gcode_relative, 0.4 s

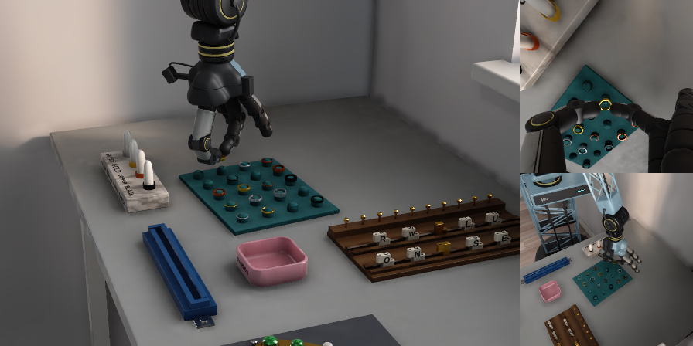R 603 163 822, 3 3 -100, 63 78 4, 14, tips 0 -21 158, 30 120 161, 0 16 161, -30 118 162. Base. Camera 376 -1213 1390, 19 90 -40, 98 -21 0

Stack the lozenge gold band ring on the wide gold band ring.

G91 G1 X-67.0 Y10.1 Z31.1 A0.0 B0.0 C0.0 S10.5
